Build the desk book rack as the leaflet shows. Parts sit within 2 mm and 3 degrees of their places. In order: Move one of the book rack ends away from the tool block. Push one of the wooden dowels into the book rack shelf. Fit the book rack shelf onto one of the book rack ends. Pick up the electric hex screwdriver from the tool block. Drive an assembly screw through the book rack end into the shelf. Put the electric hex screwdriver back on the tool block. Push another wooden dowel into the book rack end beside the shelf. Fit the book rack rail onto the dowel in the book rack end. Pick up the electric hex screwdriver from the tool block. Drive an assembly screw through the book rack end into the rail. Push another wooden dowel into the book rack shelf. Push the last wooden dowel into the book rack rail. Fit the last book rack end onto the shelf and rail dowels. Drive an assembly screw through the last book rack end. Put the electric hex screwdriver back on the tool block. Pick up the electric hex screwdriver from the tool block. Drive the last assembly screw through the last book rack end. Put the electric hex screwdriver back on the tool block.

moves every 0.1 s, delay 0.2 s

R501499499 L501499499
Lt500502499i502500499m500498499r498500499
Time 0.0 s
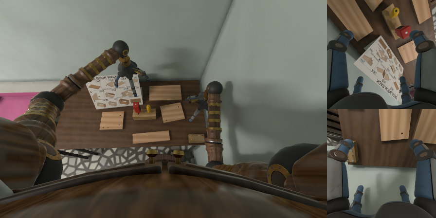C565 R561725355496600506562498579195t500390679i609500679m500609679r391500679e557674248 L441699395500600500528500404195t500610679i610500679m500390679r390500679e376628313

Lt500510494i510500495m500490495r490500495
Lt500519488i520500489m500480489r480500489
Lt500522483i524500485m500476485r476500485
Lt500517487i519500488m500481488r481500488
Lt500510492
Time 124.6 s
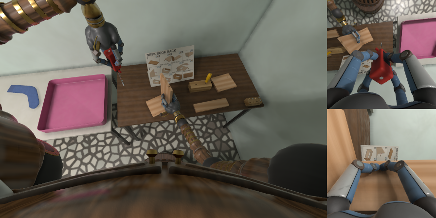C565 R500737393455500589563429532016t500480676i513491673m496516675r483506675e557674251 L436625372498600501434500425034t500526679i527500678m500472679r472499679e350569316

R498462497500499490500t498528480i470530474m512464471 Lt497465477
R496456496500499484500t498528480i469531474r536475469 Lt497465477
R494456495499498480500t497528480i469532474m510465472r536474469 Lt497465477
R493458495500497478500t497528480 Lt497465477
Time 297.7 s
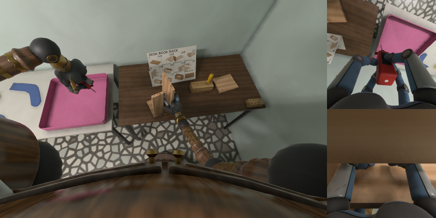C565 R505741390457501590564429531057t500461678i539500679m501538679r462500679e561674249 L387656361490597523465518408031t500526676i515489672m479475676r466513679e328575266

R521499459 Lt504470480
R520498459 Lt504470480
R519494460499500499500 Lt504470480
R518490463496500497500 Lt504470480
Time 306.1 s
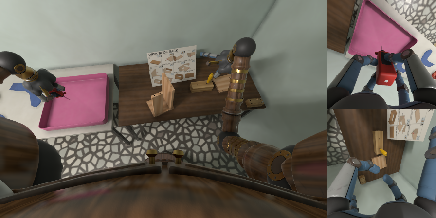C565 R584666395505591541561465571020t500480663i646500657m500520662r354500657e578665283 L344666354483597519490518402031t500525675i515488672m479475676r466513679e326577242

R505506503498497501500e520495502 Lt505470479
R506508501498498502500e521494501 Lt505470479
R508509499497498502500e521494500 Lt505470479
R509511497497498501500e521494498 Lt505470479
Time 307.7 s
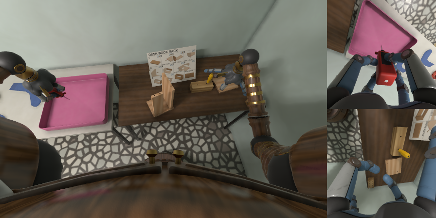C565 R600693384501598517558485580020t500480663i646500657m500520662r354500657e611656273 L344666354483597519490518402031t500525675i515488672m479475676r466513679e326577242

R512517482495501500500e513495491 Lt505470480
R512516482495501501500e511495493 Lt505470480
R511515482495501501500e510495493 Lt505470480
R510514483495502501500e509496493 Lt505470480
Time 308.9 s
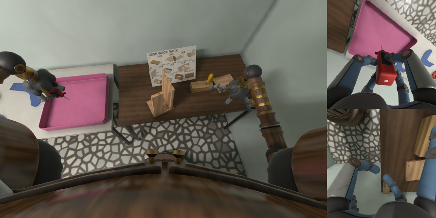C565 R610711366500600500561500579020t500480663i646500657m500520662r354500657e621653262 L343666354483597519490518402031t500525676i515488673m479475676r466513679e326577242

Lt505470480
Lt505470480
Lt505470480
Lt505470480
Lt505470480
Lt505470480
Lt505470480
R501499498 Lt505470480
Lt505470480
Lt505470480
Lt505470480
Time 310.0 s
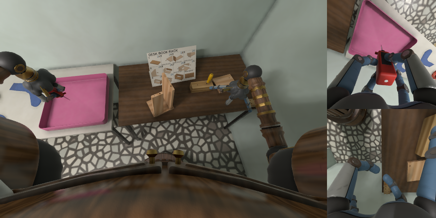C565 R610711365500600500561500579020t500480663i646500657m500520662r354500657e621653262 L343666354483597519490518402031t500525676i515488673m479475676r466513679e326577242

Lt505470480 B501499500
Lt505470480 B504494500
Lt505470480 B509485500
Lt505470480 B514476500
Lt505471480 B520467499
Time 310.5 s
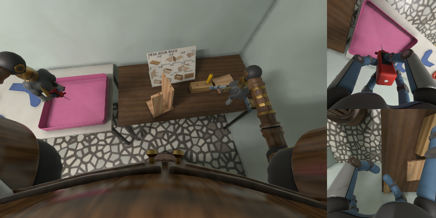C564 R611710366501600500561500579020t500480663i646500657m500520662r354500657e623653263 L344666355483597519490518402031t500525676i515488673m479475676r466513679e328577244

Lt505471480 B525458499
Lt505470480 B529452499
Lt505470480 B531449499
Lt505471480 B532447499
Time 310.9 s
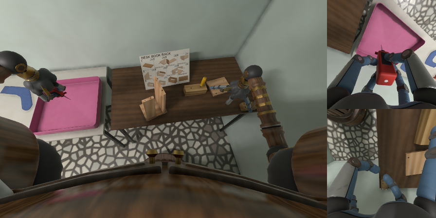C565 R611711366500600500561500579020t500480663i646500657m500520662r354500657e618653261 L344665355483597519490518402031t500525676i515488673m479475676r466513679e323577241

Lt505471480 B533446500
Lt505471480 B532446500
Lt505471480 B531449499
Lt505471480 B528454499
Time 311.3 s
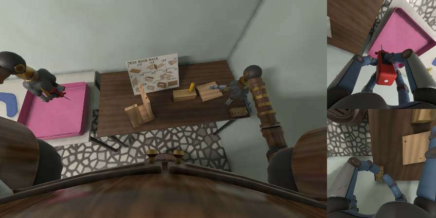C565 R610711365500600500561500579020t500480663i646500657m500520662r354500657e621653262 L343666354483597519490518402031t500525675i515488673m479475676r466513679e326577242

Lt505471480 B524460499
Lt505471480 B519467499
Lt505471480 B515476499
Lt505471480 B509486500
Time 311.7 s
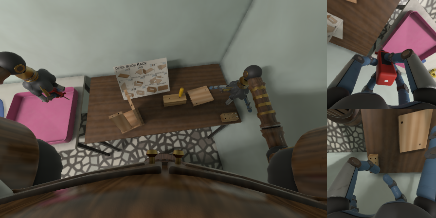C565 R609711364500600500561500579020t500480663i646500657m500520662r354500657e619653261 L343665353482597519490517402031t500525675i515488673m479475676r466513679e324577241

R497498498 Lt505471480
L496500498501500499500t505471480
Lt505471480
Lt505471480
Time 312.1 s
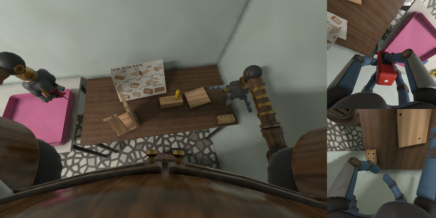C565 R610711365500600500561500579020t500480663i646500657m500520662r354500657e620653261 L343665353483597520490518402031t500525675i515488673m479475676r466513679e325577241

Lt505471480
Lt505471480
Lt505471480
Lt505471480
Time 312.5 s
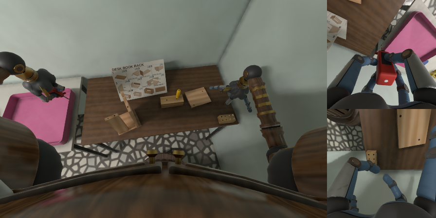C565 R610711365500600500561500579020t500480663i646500657m500520662r354500657e621653262 L344666354483597520490518402031t500525675i515488673m479475676r466513679e326577242

L500498497t505471480
Lt505471480
R501501498 Lt505471480
R504506496502501499500 Lt505471480
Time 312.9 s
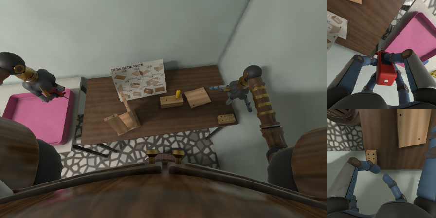C565 R610711365500600500561500579020t500480663i646500657m500520662r354500657e621653262 L343666354483597520490518402031t500525675i515488673m479475676r466513679e326577242

R508512493504502498500 Lt505471480r555493456
R512520488506502497500 Lt505471480
R515527484506503497500 Lt505471480
R519532481505504498500e488510472 Lt505471480
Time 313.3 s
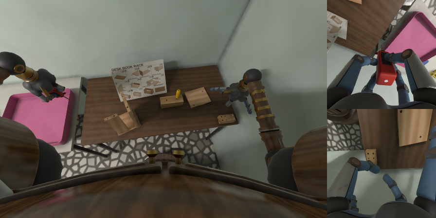C565 R613716362503600505563494577020t500480663i646500657m500520663r354500657e618656255 L344666354483597520490518402031t500525675i515488673m479475676r466513679e326577242

R520536480503505499500e490507475 Lt505471480
R521537480501505500500e492505483 Lt505471480
R521536482498505502500e495503491 Lt505471480
R520533483495504503500e499500500 Lt505471480
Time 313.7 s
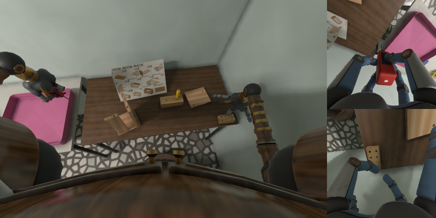C565 R622732355505599510568489572020t500480663i646500657m500520663r354500657e613660244 L343666354483597520490518402031t500525675i515488673m479475676r466513679e326577242

R517529485494503503500e502498506 Lt505471480
R513521489495503503500e503498507 L501498499t505471480
R509512492497502502500 Lt505471480i474509481
R504505496498501501500 Lt505471480
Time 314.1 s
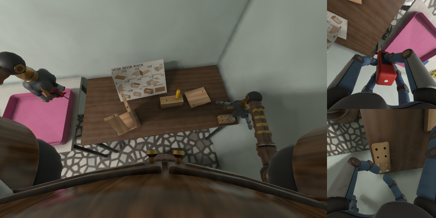C565 R629745348501600502572498569020t500480663i646500657m500520663r354500657e613659245 L343666354483597520490518402031t500525675i515488673m479475676r466513679e326577242

Lt505471481m511540474
Lt505471481
Lt505471481
Lt505471480
Lt505471480
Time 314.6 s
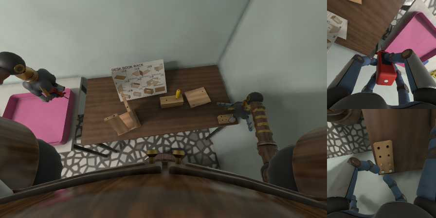C565 R629746348500600500573500568020t500480663i646500657m500520663r354500657e614659246 L343666354483597520490518402031t500525675i515488673m479475676r466513679e326577242

Lt505471480
Lt505471480
Lt505471480
Lt505471480
R501501498 Lt505471480
R501507498 Lt505471480
R501513499 Lt505471480
R502517499 Lt505471480
R502518499 Lt505471480
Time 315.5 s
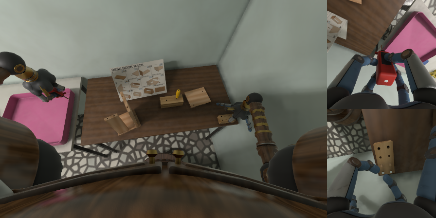C565 R629749347500600500573500568020t500480663i646500657m500520663r354500657e613660247 L343666354483597520490518402031t500525675i515488673m479475676r466513679e326577242

R501516499 Lt505471480
R501513499 Lt505471480
R501510499 Lt505471480
R500508499 Lt505471480
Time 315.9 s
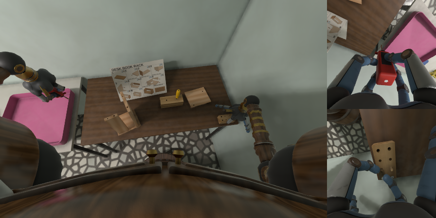C565 R630757347500600500573500568020t500480663i646500657m500520663r354500657e611660248 L343666354483597520490518402031t500525675i515488673m479475676r466513679e326577242

Lt505471480
Lt505471480
Rm501501501 Lt505471480
Rt500503500m501498501 Lt505471480
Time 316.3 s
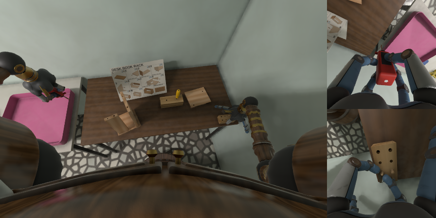C565 R630759347500600500573500568019t500480663i646500657m499519662r354500657e611661249 L343666354483597520490518402031t500525675i515488673m479475676r466513679e326577242

Rt500505500m501496501 Lt505471481
Rt500505500m501496500 Lt505471481
Rt500505500m501495500 Lt505471480
R500501499t500505500m501495500 Lt505471480
Rt500505500m501495500 Lt505471481
